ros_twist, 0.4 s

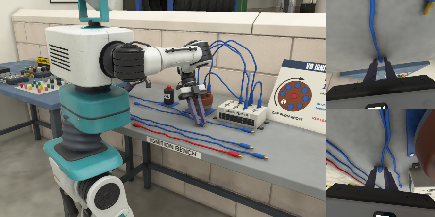R 482 -131 17, -12 -54 -83, 97 -23 0, 25. L 460 470 18, -19 68 -70, -96 -27 0, 25. Base. Camera -406 -948 521, 60 73 -34, 77 -64 -1

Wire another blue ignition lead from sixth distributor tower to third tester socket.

right_twist: {linear: {x: -0.001, y: 0.000, z: -0.003}, angular: {x: 0.00, y: 0.00, z: 0.02}}
right_gripper: {position: 0.000}
left_twist: {linear: {x: 0.000, y: 0.000, z: -0.002}, angular: {x: 0.00, y: 0.00, z: 0.00}}
left_gripper: {position: 0.000}
cmd_vel: {linear: {x: 0.000, y: 0.000}, angular: {z: 0.000}}
